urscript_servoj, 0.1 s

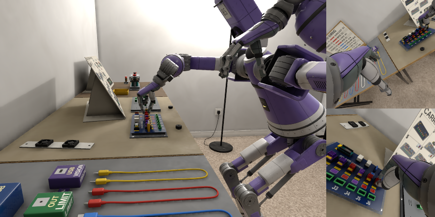R joints 127 24 -93 96 -125 77 -102, 610 -12 46, 1 1 -100, 100 -2 1, 1, tips 15 35 124, 16 56 126, 6 45 63, -10 43 56. L joints 148 97 -61 127 100 -100 31, 347 367 260, 0 0 -100, -100 0 0, 96, tips 15 12 123, 21 -106 124, 4 -106 125, -13 -107 122. Torso joints 281. Base. Camera 633 942 317, -10 -96 -26, -99 10 1
servoj([2.2111, 0.4128, -1.6243, 1.6695, -2.1884, 1.3490, -1.7784]) # right
rq_move(253) # right
set_thumb([0.015, 0.035, 0.124]) # right
set_index([0.016, 0.056, 0.126]) # right
set_middle([0.006, 0.045, 0.063]) # right
set_ring([-0.010, 0.043, 0.056]) # right
servoj([2.5803, 1.6957, -1.0716, 2.2214, 1.7479, -1.7480, 0.5469]) # left
rq_move(0) # left
set_thumb([0.015, 0.012, 0.123]) # left
set_index([0.021, -0.106, 0.124]) # left
set_middle([0.004, -0.106, 0.125]) # left
set_ring([-0.013, -0.107, 0.122]) # left
set_torso([0.281])
set_base([0.000, 0.000, 0.0000])

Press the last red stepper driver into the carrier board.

servoj([2.1953, 0.4120, -1.6349, 1.6633, -2.2009, 1.3372, -1.7749]) # right
rq_move(255) # right
set_thumb([0.019, 0.063, 0.111]) # right
set_index([0.022, 0.028, 0.112]) # right
set_ring([-0.010, 0.043, 0.055]) # right
servoj([2.5782, 1.6926, -1.0736, 2.2187, 1.7450, -1.7466, 0.5468]) # left
